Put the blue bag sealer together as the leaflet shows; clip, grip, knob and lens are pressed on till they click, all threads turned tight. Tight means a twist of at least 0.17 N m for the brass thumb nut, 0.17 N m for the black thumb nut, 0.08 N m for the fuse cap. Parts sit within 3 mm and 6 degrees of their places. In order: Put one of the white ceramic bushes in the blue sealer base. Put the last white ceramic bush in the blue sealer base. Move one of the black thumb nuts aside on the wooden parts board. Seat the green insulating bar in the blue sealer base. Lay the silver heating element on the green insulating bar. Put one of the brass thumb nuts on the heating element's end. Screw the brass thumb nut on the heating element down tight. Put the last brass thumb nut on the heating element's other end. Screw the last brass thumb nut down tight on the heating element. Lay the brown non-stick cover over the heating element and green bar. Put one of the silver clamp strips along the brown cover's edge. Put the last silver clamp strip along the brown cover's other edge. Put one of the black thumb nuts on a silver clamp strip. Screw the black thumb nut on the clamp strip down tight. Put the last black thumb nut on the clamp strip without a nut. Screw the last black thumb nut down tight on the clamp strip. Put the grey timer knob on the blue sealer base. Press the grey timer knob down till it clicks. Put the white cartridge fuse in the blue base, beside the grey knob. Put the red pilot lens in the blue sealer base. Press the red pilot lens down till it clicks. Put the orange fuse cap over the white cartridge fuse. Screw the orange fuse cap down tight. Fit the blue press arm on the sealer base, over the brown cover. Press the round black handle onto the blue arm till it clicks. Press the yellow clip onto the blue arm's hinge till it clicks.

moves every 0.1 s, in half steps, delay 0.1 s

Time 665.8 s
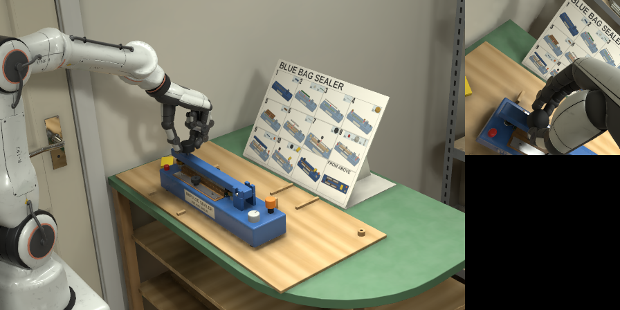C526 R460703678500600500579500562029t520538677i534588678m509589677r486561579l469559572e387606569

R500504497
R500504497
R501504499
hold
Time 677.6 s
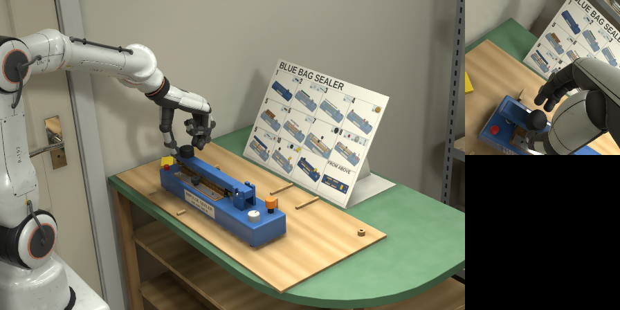C526 R459704678500600500578500562048t522532677i534601678m509601678r486557592l469556583e387606569

R500468497
R500484497r500500501
hold
hold
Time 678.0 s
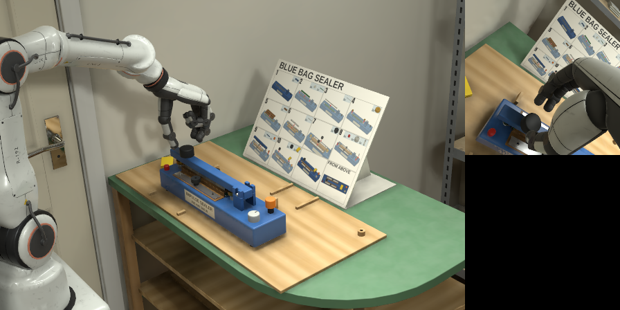C526 R459699678500600500578500562048t522532677i534601678m509601678r486557594l470556584e386606568

hold
R500494497t500497500i500503500m500503500
R500490500500498500500t500491500i500508500m500509500
R497490508501492501500t500490500i500509500m500509500
R491496520503486503500
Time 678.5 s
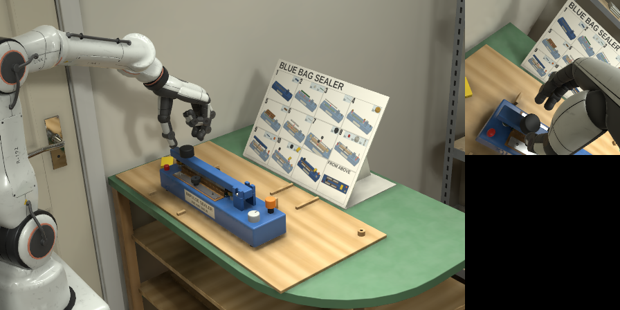C526 R459698679500600500577500564063t521524677i534609678m509609678r486557594l470556584e386606568

R481500538504472504500
R473500556506460506500
R470502567507454507500
R469506571508450509500
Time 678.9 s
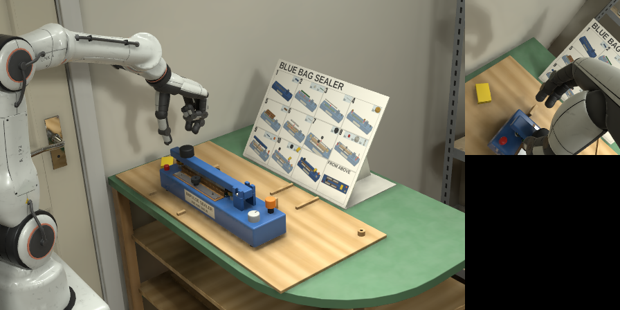C526 R453698690496600502557501582068t521522677i534611678m509611678r486557594l470556584e390606574

R468516574507448510500
R468530574507448510500
R467546576505448511500
R469564571505452511500
